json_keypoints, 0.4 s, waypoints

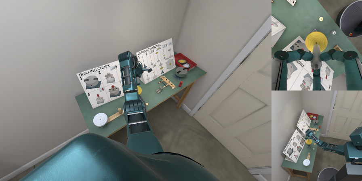R 450 442 234, 0 0 -100, -100 -8 0, 18, tips 0 -18 135, 15 8 135, -15 9 135. Base. Head 46 52. Camera 82 55 825, 42 44 -79, 72 -69 0
{"arm": {"points": [450.5, 441.9, 354.0, 469.4, 443.5, 234.0, 431.1, 440.3, 234.1], "thumb": [0.0, -18.4, 135.3], "index": [14.7, 8.5, 135.4], "middle": [-14.9, 8.6, 135.4]}, "base": [0.0, 0.0, 0.000], "head": [0.806, 0.913]}

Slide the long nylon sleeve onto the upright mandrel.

{"arm": {"points": [450.0, 440.8, 313.2, 461.9, 442.0, 193.2, 438.1, 440.0, 193.2], "thumb": [0.0, -13.2, 132.8], "index": [5.9, 2.6, 129.3], "middle": [-6.9, 1.6, 129.4]}, "base": [-0.1, 0.0, 0.000]}
